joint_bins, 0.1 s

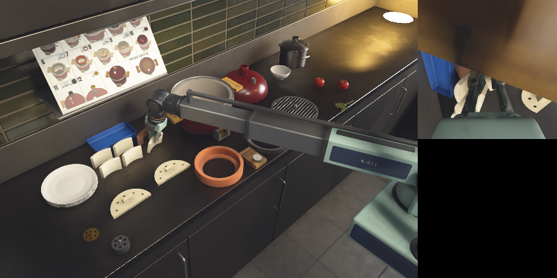R joints -24 89 226 226 -7 -73 100, 948 375 65, 29 0 -96, -92 -27 -28, 13. Torso joints 715. Base. Camera -45 955 1028, 56 -50 -65, -67 -75 0

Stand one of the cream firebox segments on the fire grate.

128 128 128 128 128 128 128 0 128 128 128 128
